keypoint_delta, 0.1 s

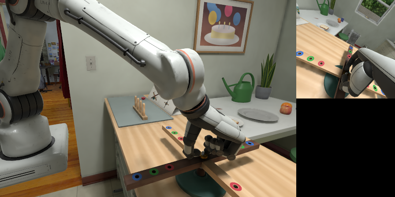R 164 287 386, -4 99 14, 95 -1 30, 7, tips 24 44 154, 25 83 158, 9 62 97, -14 58 86, -31 57 78. Base. Camera 367, 0 28 96, 100 -1 0

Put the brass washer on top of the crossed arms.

R498502498508500503494500499t501504499i501497498m500500500r500500500l500500499 B500500500
